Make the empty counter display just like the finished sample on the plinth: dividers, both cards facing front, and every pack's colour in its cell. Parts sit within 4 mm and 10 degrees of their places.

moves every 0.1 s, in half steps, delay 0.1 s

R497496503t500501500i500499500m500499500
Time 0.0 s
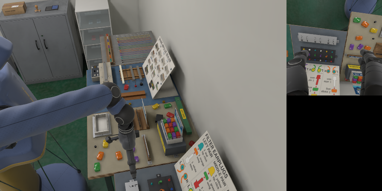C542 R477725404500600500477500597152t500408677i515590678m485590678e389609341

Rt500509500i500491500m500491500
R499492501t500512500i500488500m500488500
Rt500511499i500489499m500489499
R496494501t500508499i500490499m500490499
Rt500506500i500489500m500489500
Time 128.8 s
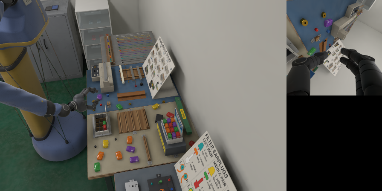C542 R414759542552533579475418551036t500470677i515529678m485529679e311638445

R494518568459446473500e548506508
R496520566459446475500e557512512
R497522565460444480500
R499522561463444483500
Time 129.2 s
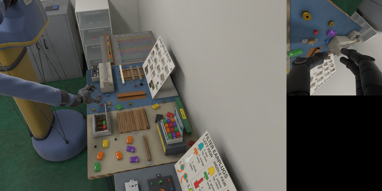C542 R412765559526552582433448554036t500470677i515529678m485529679e321640447

R500524557464444484500
R500526554464444487500
R502528550466444490500
R504528543473452495500
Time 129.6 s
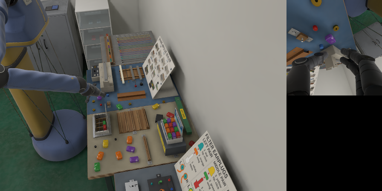C542 R412772570501570572410469531036t500470677i515529678m485529679e339645452

R504526537480462496500e590516542
R502518526487476498500
R501508516492486500500
R498504507
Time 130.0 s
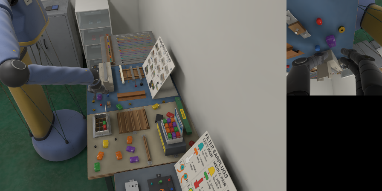C542 R412777576488577562404475513036t500470677i515529678m485529679e356648460

hold
hold
hold
hold
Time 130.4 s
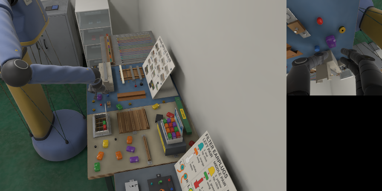C542 R412778577486579560404475511036t500470677i515529678m485529679e358649462

R499508501
R497522500
R497532500501500499500
R497534500
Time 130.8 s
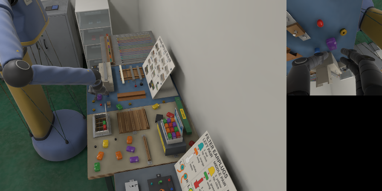C542 R412781577486579560404475511036t500470677i515529678m485529679e359650462

R497526500
R499516501499500499500
hold
R499500501
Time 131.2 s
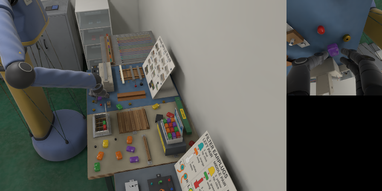C542 R412787576486578561404475510036t500470676i515529678m485529679e360653464

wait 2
Rt500505500i500495500m500494499
hold
Rt500505500i500495500m500494500
Rm500498500
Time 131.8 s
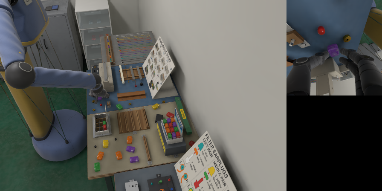C542 R412787576487579560404475511029t500474676i515525678m485525678e360654464

Rt500508497i500493498m500494498
Rt500513495i500489496m500491496
R499496501m500492497
R500492503t500509497i500489496m500495499
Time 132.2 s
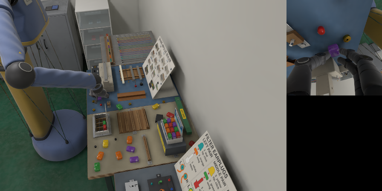C542 R412787576487579560404475511021t500478675i515524678m485519676e360654464

R507484502500502500500t500507498
R518474499500504500500m500500501
R537464496499508499500t500506499i500490498
R560456491497510500500t500505499i500491498m500502501
